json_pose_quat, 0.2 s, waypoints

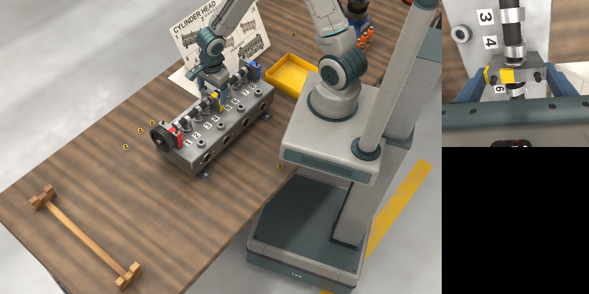R 441 102 181, 0 -1 -100, 94 -33 0, 83. Base. Camera 25 1101 1312, 22 -57 -80, -93 -36 0
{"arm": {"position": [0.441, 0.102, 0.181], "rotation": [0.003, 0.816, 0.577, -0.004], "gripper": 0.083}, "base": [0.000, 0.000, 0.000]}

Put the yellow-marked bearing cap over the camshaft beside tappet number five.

{"arm": {"rotation": [0.003, 0.816, 0.578, -0.003], "gripper": 0.096}}
